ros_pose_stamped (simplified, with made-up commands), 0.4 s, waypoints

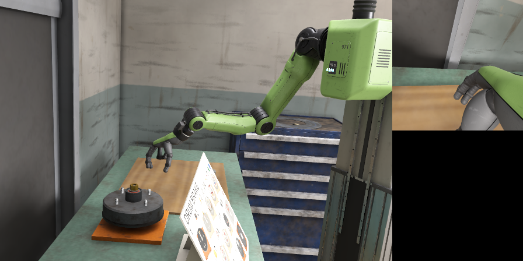R 557 -371 940, 24 18 -95, 52 -85 -3, 57, tips 15 12 125, 23 84 126, 6 84 125, -10 40 65. Base. Camera 1046 830 1380, -46 -86 -22, -89 45 6
pose: {position: {x: 0.5575, y: -0.3708, z: 0.9398}, orientation: {x: -0.952, y: -0.266, z: -0.141, w: 0.053}}
gripper: {position: 0.0568}
thumb: {thumb_x: 0.0152, thumb_y: 0.0123, thumb_z: 0.1247}
index: {index_x: 0.0233, index_y: 0.0844, index_z: 0.1256}
middle: {middle_x: 0.0063, middle_y: 0.0838, middle_z: 0.1248}
ring: {ring_x: -0.0098, ring_y: 0.0405, ring_z: 0.0649}
base: {forward: 0.0000, left: 0.0000, turn_left: 0.000}

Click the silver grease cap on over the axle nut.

pose: {position: {x: 0.4486, y: -0.4628, z: 0.9442}, orientation: {x: -0.977, y: -0.191, z: -0.097, w: -0.015}}
gripper: {position: 0.0664}
thumb: {thumb_x: 0.0150, thumb_y: 0.0069, thumb_z: 0.1246}
index: {index_x: 0.0234, index_y: 0.0881, index_z: 0.1255}
middle: {middle_x: 0.0062, middle_y: 0.0872, middle_z: 0.1254}
ring: {ring_x: -0.0098, ring_y: 0.0405, ring_z: 0.0662}
